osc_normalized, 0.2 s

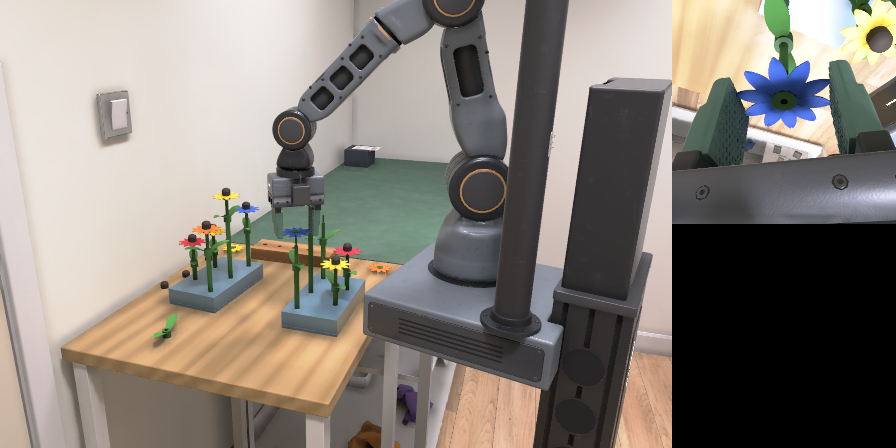R 354 144 200, 0 1 -100, -65 -76 -1, 56. Base. Camera -246 964 544, 50 -81 -31, -85 -53 1

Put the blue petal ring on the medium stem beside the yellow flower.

[-0.001, 0.001, -0.034, 0.000, 0.000, 0.000, -0.07, 0.000, 0.000, 0.000]
